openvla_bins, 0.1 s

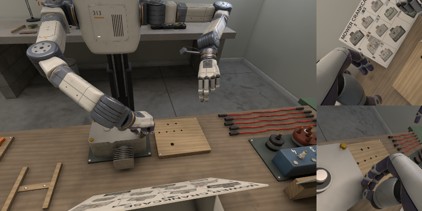R -64 106 637, 1 75 66, 74 -45 50, 0, tips 15 40 123, 23 54 125, 6 55 124, -10 40 62, -21 40 56. L 184 -40 666, 12 92 37, 28 -39 88, 50, tips 15 -15 124, 24 -79 126, 6 -79 125, -10 -40 66, -21 -39 60. Base. Camera 604, 3 -77 -63

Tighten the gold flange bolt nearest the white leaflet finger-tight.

128 128 128 126 154 150 0 128 128 128 128 128 128 128 128 128 128 128 127 128 128 128 128 128 128 128 128 128 132 128 128 128 128 128 128 128 128 128 128 128 128 128 128 128 128 128 128
